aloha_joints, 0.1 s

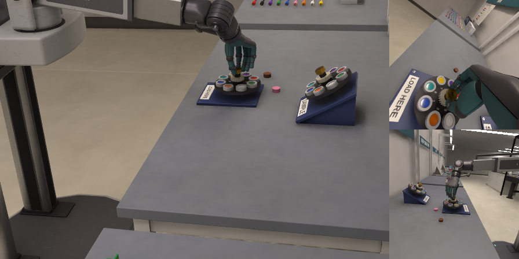R joints 9 83 127 37 -77 -84, 669 17 93, -1 -1 -100, 37 93 -1, 22, tips 14 27 122, 21 65 123, 3 63 123, -12 59 119, -28 61 108. Torso joints 708. Base. Camera 969 -1817 831, -21 87 -45, 98 20 -7
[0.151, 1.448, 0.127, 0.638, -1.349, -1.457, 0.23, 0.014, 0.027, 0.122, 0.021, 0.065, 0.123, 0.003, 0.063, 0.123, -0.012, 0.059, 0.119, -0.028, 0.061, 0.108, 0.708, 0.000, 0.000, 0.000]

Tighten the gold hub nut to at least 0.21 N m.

[0.116, 1.438, 0.073, 0.516, -1.027, -0.976, 0.07, 0.016, 0.040, 0.119, 0.021, 0.058, 0.122, 0.004, 0.059, 0.122, -0.012, 0.060, 0.119, -0.028, 0.061, 0.108, 0.708, 0.000, 0.000, 0.000]
